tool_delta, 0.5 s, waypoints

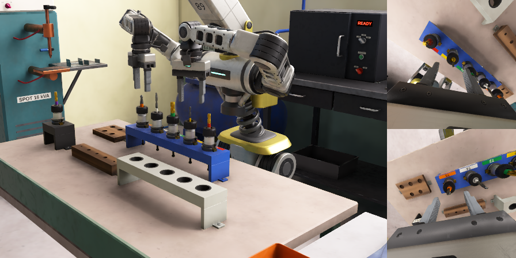R -182 327 1664, 0 100 0, 61 0 -79, 58. L -7 327 1470, 0 100 0, -93 0 37, 58. Base. Camera 561, 0 28 96, 100 0 0

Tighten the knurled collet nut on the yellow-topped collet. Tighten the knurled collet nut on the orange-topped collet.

R499493561500500485500 L498505563500500486500 B500500500
